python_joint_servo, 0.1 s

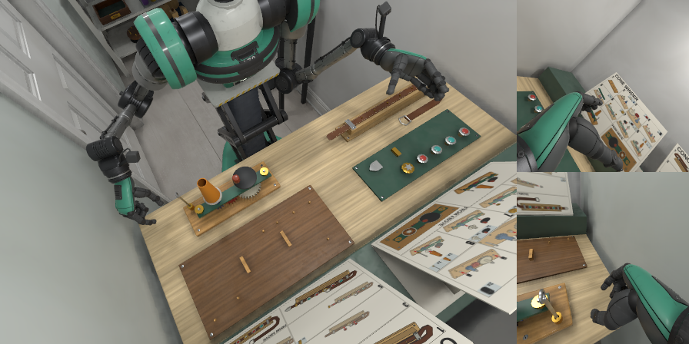R joints -31 27 57 136 53 -77 38, 324 -463 83, 29 32 -90, 74 -68 0, 25, tips 15 20 125, 15 75 125, 7 44 74, -10 40 66, -21 39 59. L joints 7 -11 20 144 22 -59 64, 487 261 271, 80 -60 -5, -60 -80 -2, 96, tips 15 12 123, 21 -106 124, 4 -106 125, -13 -107 122, -28 -104 102. Torso joints 281. Base. Camera 684 -247 770, -40 14 -91, 51 86 -9
right.servo_j([-0.533, 0.465, 0.987, 2.368, 0.933, -1.338, 0.663])
right.gripper.move(0.025)
right.move_thumb(0.015, 0.020, 0.125)
right.move_index(0.015, 0.075, 0.125)
right.move_middle(0.007, 0.044, 0.074)
right.move_ring(-0.010, 0.040, 0.066)
right.move_little(-0.021, 0.039, 0.059)
left.servo_j([0.123, -0.194, 0.344, 2.516, 0.382, -1.037, 1.109])
left.gripper.move(0.096)
left.move_thumb(0.015, 0.012, 0.123)
left.move_index(0.021, -0.106, 0.124)
left.move_middle(0.004, -0.106, 0.125)
left.move_ring(-0.013, -0.107, 0.122)
left.move_little(-0.028, -0.104, 0.102)
torso.move(0.281)
base.move(0.000, 0.000, 0.000)

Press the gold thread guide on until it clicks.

finish()
